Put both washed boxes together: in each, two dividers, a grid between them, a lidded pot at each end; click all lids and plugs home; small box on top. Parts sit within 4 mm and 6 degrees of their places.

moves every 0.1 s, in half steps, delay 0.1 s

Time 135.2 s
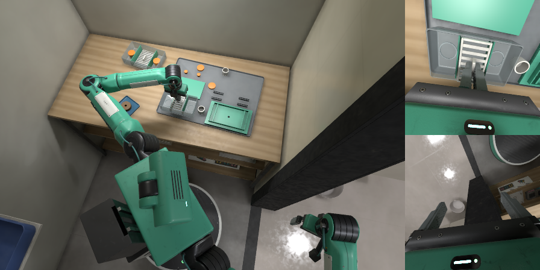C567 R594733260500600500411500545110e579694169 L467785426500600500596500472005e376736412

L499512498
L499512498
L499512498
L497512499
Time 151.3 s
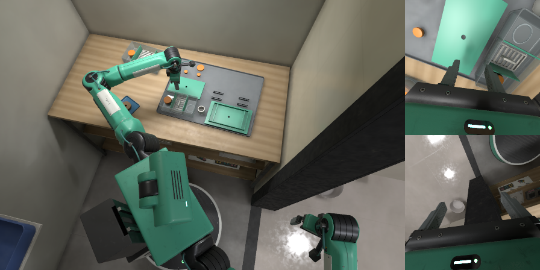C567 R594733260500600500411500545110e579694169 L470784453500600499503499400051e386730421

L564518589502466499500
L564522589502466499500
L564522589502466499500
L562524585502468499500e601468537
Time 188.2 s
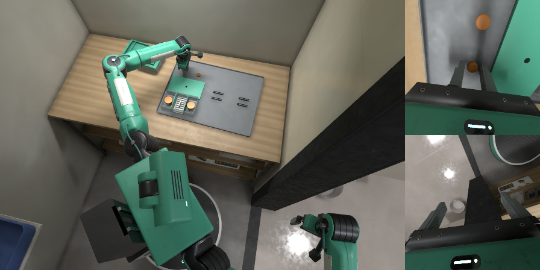C567 R594733260500600500411500545110e579694169 L475800482500600500473500404030e402724429

hold
hold
hold
L497494499
L497486499
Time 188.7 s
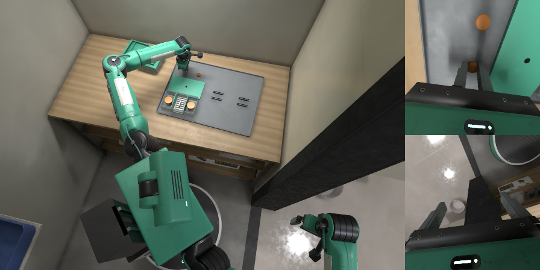C567 R594733260500600500411500545110e579694169 L475800482500600500473500404020e402724429

L499480498
L499476498
L500480500
hold
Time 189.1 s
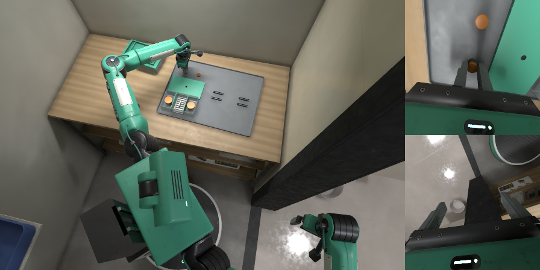C567 R594733260500600500411500545110e579694169 L475796482500600500473500404020e401723429

hold
hold
L476482505
L450464516
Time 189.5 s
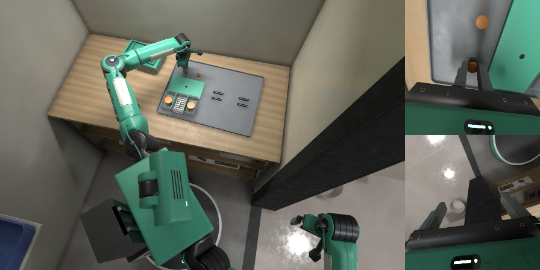C567 R594733260500600500411500545110e579694169 L475795482500600500473500404020e400724428

L427452525
L415450531
L407450533
L403454535
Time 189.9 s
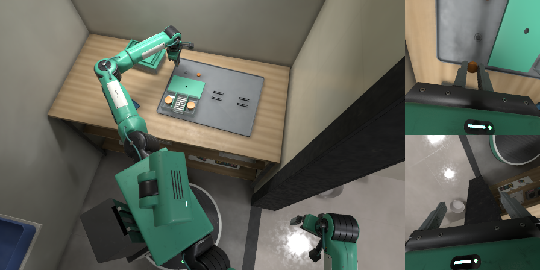C567 R594733260500600500411500545110e579694169 L459785489501600500473500404020e391727424

L401462535
L400472536
L400486536e481516485
L396500538e485518487
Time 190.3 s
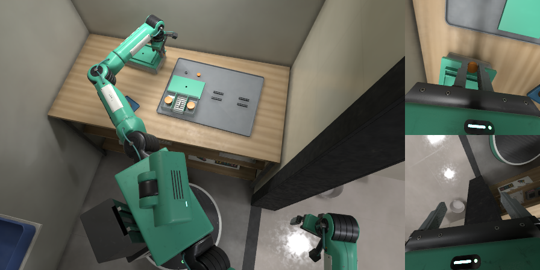C567 R594733260500600500411500545110e579694169 L438777497501600500473500404020e385730420

L396508538
L401514535
L419520529
L441520520
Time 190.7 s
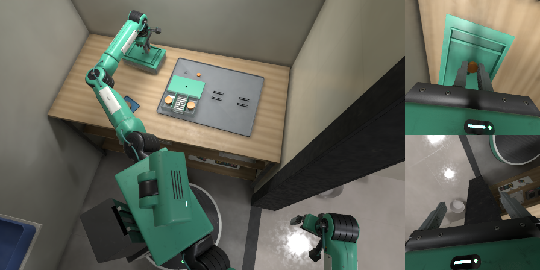C567 R594733260500600500411500545110e579694169 L419778504501600499473500404020e384731419

L470512511
hold
hold
hold
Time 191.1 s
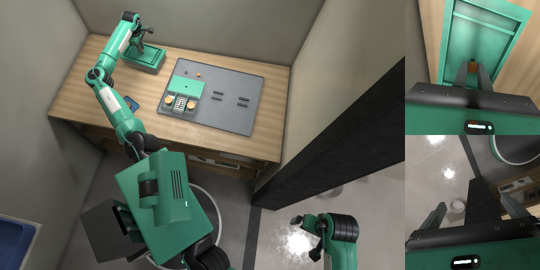C567 R594733260500600500411500545110e579694169 L411781507500600500473500404020e384731419

hold
L499506498
L499510498
L499512498
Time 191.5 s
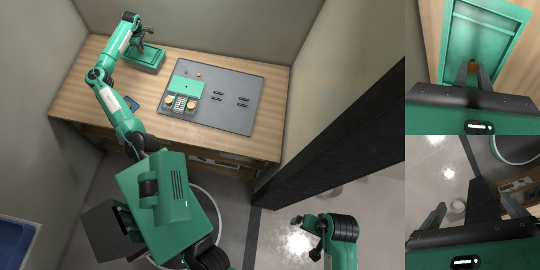C567 R594733260500600500411500545110e579694169 L411782507500600500473500404020e384731419

L501512497
L501512497
L499512498
L499512498
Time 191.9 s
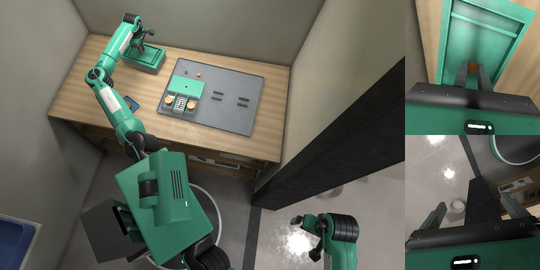C567 R594733260500600500411500545110e579694169 L411785507500600500473500404020e383731419

L499510498
L499510498
L499510498
L499506498
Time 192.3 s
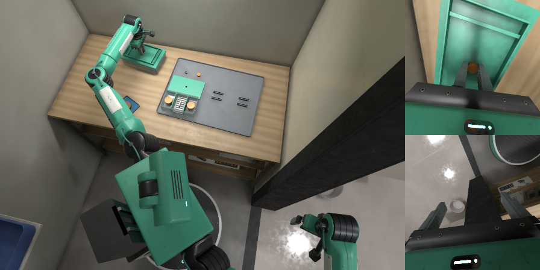C567 R594733260500600500411500545110e579694169 L411787507500600500473500404020e383731419

hold
hold
L499502498500500500510
hold
hold
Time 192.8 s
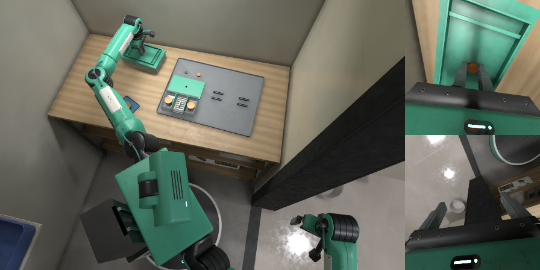C567 R594733260500600500411500545110e579694169 L411787507500600500473500404030e383731419

hold
L499496498
L499488498
L499482498
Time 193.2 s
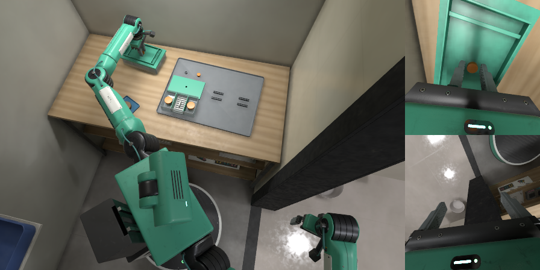C567 R594733260500600500411500545110e579694169 L411786507500600500473500404030e383731419

L499486498
L499494498
hold
hold
L499500498500500500470
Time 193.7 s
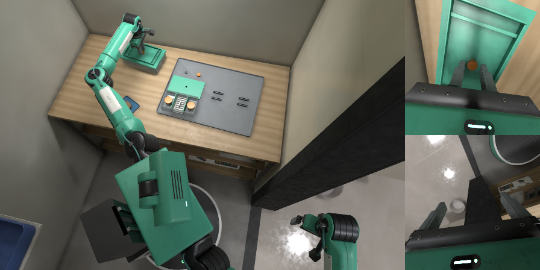C567 R594733260500600500411500545110e579694169 L411784507500600500473500404030e383731419

hold
hold
hold
L497502499
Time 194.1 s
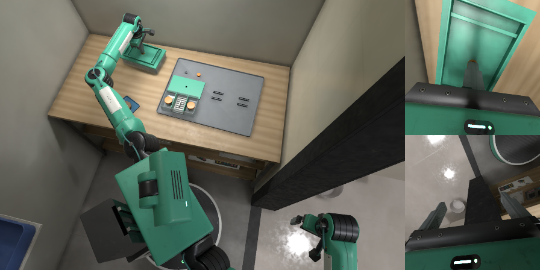C567 R594733260500600500411500545110e579694169 L411784507500600500473500404000e383731419

L497514499
L499524498
L499524498
L499528498
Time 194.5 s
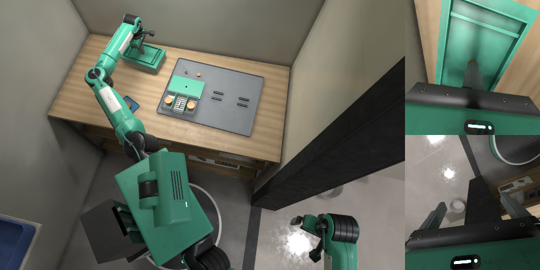C567 R594733259500600500411500545110e579694169 L411785507500600501473501404000e383731419

L499530498
L499526498
L497510499
L498496496
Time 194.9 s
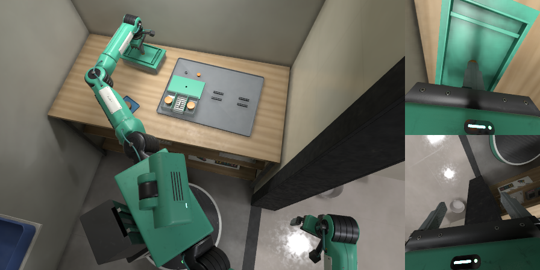C567 R594733259500600500411500545110e579694169 L411785507500600501473500404000e384730419

L499494498
L499494498
hold
hold
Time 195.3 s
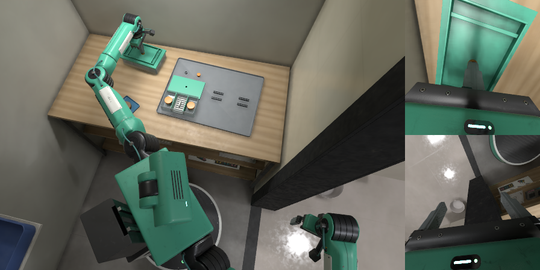C567 R594733260500600500411500545110e579694169 L411784507500600500473500404000e384731419

L518486491
L543470483500500500530e502504499
L569470473e503504501
L586478466e506500504
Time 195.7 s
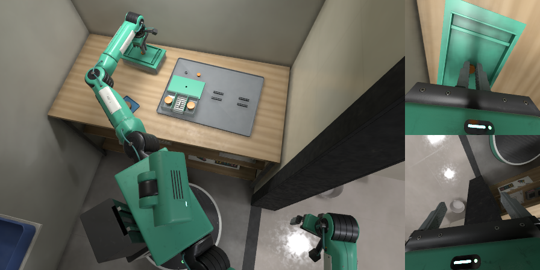C567 R594733260500600500411500545110e579694169 L418780505500600500473500404023e384731419

L596486464
L600490464
L599498462
L598504463
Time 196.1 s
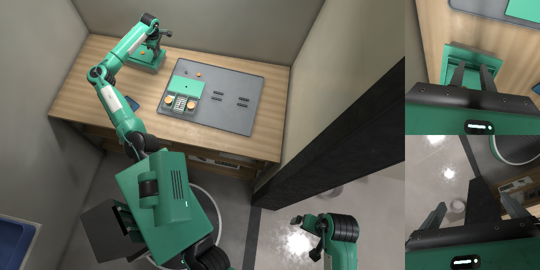C567 R594733260500600500411500545110e579694169 L441778496499600500473500404030e387729421

L598512463
L598518463
L598522463
L598524463
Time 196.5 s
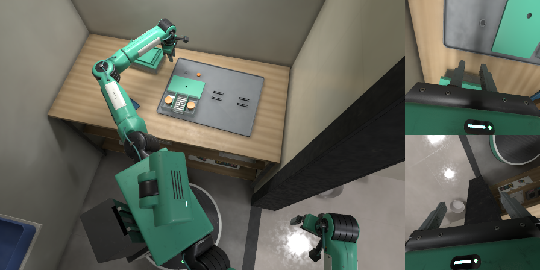C567 R594733260500600500411500545110e579694169 L460781489499600500473500404030e392726424

L595526462
Re501500502 L596526464e552476523
L592528465e555474522
L589528467
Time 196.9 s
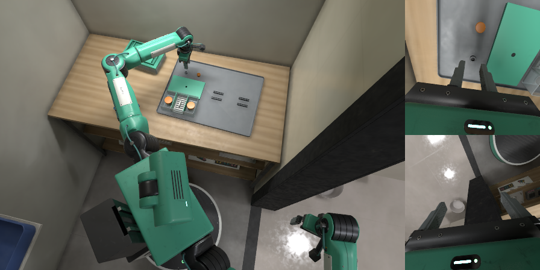C567 R594733260500600500411500545110e579694169 L483787481500600500473500404030e406721431

L569532473
L548528480
L523516488
hold
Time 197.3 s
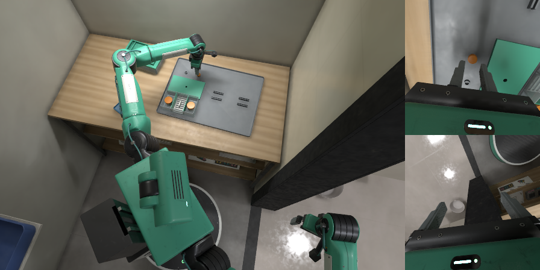C567 R594733260500600500411500545110e579694169 L494793476499600500473500404030e414719433

hold
hold
L498518501
L496534502
L496538500
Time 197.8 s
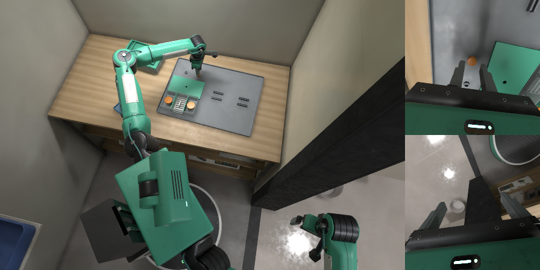C567 R594733260500600500411500545110e579694169 L494795476500600500473500404030e415720434

L497530499
L499516498
L501506497
hold
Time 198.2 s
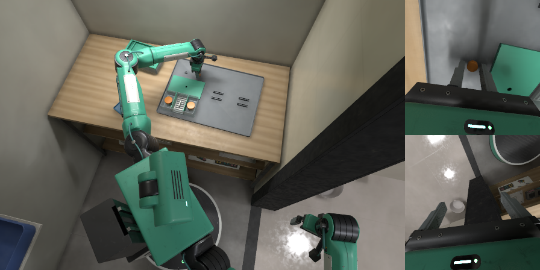C567 R594733260500600500411500545110e579694169 L494800476500600500473500404030e416721434

hold
L497502499502500499470
hold
hold
